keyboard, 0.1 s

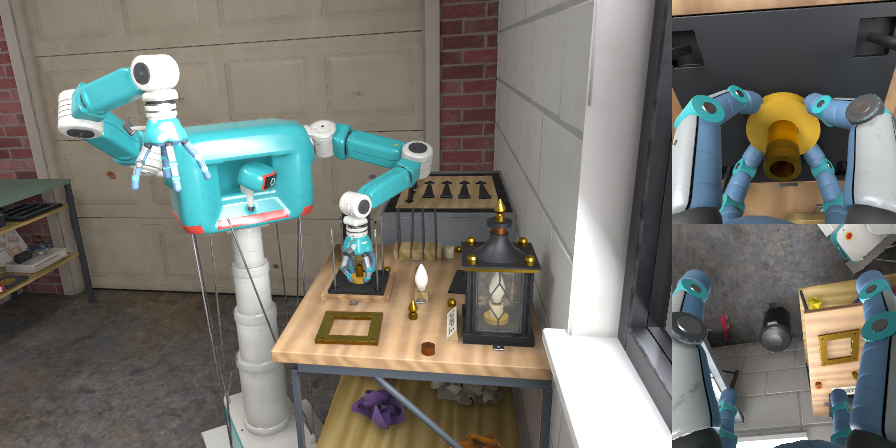R -354 223 1083, 0 100 0, 91 0 41, 126, tips 0 -73 123, 72 0 123, 0 72 123, -72 0 123. L 33 608 1428, 1 100 0, -87 1 -49, 47, tips 0 29 123, 30 0 123, 0 -31 123, -30 0 123. Base. Camera 645, -2 30 95, 100 6 0

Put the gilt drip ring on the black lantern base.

L> x13 thumb 0 10 3 index 12 0 4 middle 0 -12 4 ring -12 0 4
